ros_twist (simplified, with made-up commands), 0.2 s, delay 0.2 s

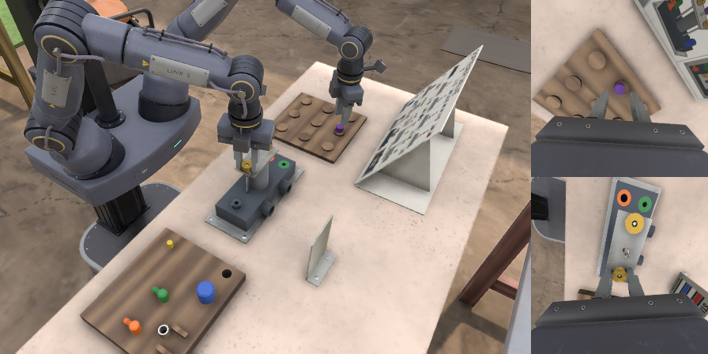R 510 -45 148, 0 0 -100, 94 33 0, 25. L 580 320 71, 0 0 -100, 71 -70 0, 37. Base. Camera 890 -570 806, -36 57 -73, 84 54 1

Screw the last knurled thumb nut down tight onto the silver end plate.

right_twist: {linear: {x: 0.002, y: 0.002, z: -0.001}, angular: {x: -0.02, y: 0.00, z: -2.05}}
right_gripper: {position: 0.014}
left_twist: {linear: {x: 0.000, y: 0.000, z: 0.000}, angular: {x: 0.00, y: 0.00, z: 0.00}}
left_gripper: {position: 0.037}
cmd_vel: {linear: {x: 0.000, y: 0.000}, angular: {z: 0.00}}
